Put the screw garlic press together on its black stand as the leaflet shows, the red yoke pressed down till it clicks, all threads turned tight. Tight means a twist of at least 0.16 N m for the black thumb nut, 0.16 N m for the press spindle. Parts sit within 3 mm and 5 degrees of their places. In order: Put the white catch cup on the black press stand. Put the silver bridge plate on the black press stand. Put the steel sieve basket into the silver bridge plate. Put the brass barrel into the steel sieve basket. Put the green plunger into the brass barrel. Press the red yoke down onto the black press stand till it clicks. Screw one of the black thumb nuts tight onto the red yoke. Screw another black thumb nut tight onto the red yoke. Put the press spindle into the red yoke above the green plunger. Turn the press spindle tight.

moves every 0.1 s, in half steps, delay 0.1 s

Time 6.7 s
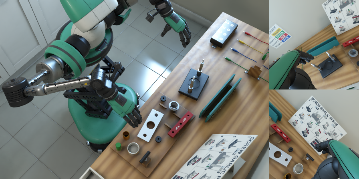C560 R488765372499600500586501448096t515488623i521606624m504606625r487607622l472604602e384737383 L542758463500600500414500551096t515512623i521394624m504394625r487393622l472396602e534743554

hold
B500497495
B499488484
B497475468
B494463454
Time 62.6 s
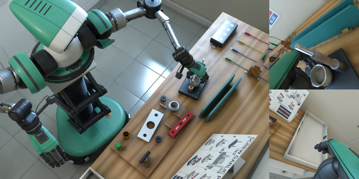C560 R420765335499600500565501424096t515488623i521606624m504606625r487607622l472604602e325737378 L577823450505599515405500531057t516492624i524419625m506422625r490457556l478458551e519772530

Lt499510500i500486500m500484500r500502507l501502506
Ll501500503
Lr500500504l500500503
Lr500500502l500500502
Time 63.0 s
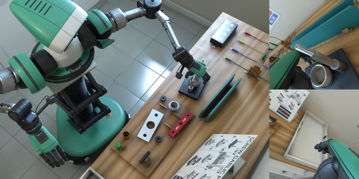C560 R420765335499600500565501424096t515488623i521606624m504606625r487607622l472604602e325737378 L577823450505599515405500531084t515503624i524404625m507404626r490460563l479460557e519772530

Lr500500502
hold
L499476498r500500501l500500501
L496444495r500500501
L487414486500502500500
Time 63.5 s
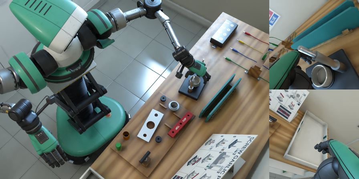C560 R421765335499600500565501424096t515488623i521606624m504606625r487607622l472604602e325737378 L577818449505599515405500531085t515503624i524404625m507404625r490460566l478460559e519771530

L475404474500504500500l501501501
L457410456498504501500
L442426439498506501500
L431450429498506501500
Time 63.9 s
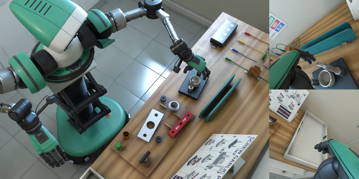C560 R420765335499600500565501424096t515488623i521606624m504606625r487607622l472604602e325737378 L569801441505599513406500533085t515503624i524404625m506403625r490460566l479461560e522769525

L425472421498506501500e519482447
L421492418498508501500e517482443
L420502416496508502500
L420510416496508502500
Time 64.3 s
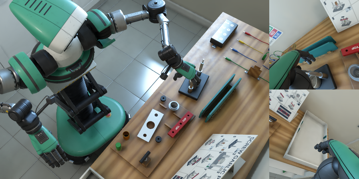C560 R420765335499600500565501424096t515488623i521606624m504606625r487607622l472604602e325737378 L553798425505599511407501538085t515503624i524404625m506403625r490460566l479461560e525766513

L421514418496508502500
L421514418496508502500
L421514418496506502500e504490420
L420516416496506502500
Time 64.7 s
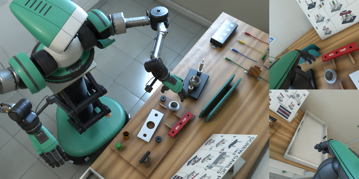C560 R420765335499600500565501424096t515488623i521606624m504606625r487607622l472604602e325737378 L538801408505599509409501542085t515503624i524404625m506403625r490460566l479461560e527765498

L423520417496508502500
L425534421497508504500
L429546425498506501500
L439566436498506501500
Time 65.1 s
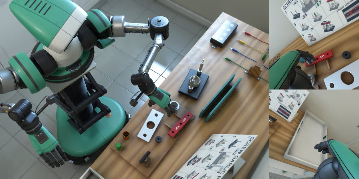C560 R420765335499600500565501424096t515488623i521606624m504606625r487607622l472604602e325737378 L522807392504600507412500547085t515503624i524404625m506403625r490460566l479461560e525766481

L451584448e488528448
L468586466496504502500e492528469
L483578484
L496552495
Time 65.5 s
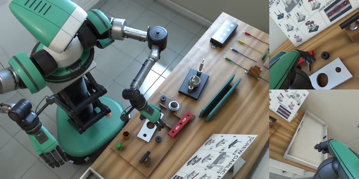C560 R420765335499600500565501424096t515488623i521606624m504606625r487607622l472604602e325737378 L515823384504600506413500549085t515503624i524404625m506403625r490460566l479461560e524771473

L500524500
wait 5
L501498502
hold
hold
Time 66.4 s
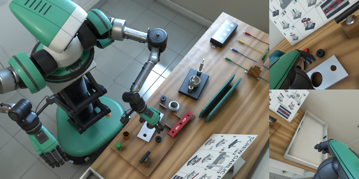C560 R420765335499600500565501424096t515488623i521606624m504606625r487607622l472604602e325737378 L515826384504600506413500549085t515503624i524404625m506403625r490460566l479461560e524773474

hold
L500512500502498499500t500496500i500504500m500504500
L499522498504498498500t500494500i500505500m500505500
L497526499504500500500i500505500
L497516499t500495500i500505500m500505500
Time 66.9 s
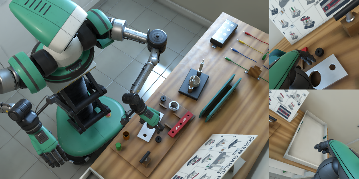C560 R420765335499600500565501424096t515488623i521606624m504606625r487607622l472604602e325737378 L515829384504600508413500549075t515498624i524408625m506408625r490460566l479461560e523774472

L500508500t500495500i500505500m500505500
Lt500495500i500505500m500505500
L499504503500500500500t500499500i500506500m500505500
Lt500501500i500506500m500505500
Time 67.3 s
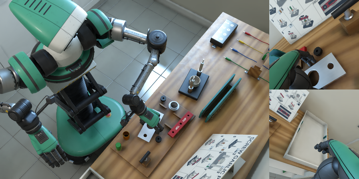C560 R420765335499600500565501424096t515488623i521606624m504606625r487607622l472604602e325737378 L515830384504600507413500549067t515494624i524411625m506414625r490460566l479461560e523775472

Li500506500m500505500
Li500506500m500505500
Li500506501m500505500
Li500506500m500500499
L498504501
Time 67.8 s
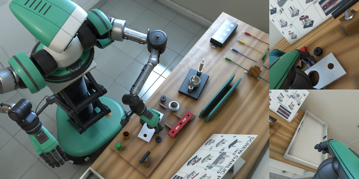C560 R420765335499600500565501424096t515488623i521606624m504606625r487607622l472604602e325737378 L515830384505600507413501549065t515496624i524414625m506419626r490460566l479461560e523775472

Li500505500m500499500
Li500506500
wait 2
L498502501t500497500i500496500m500496500
L496502502504502503500t500500501i500491500m500492500
Lt500501500i500489500
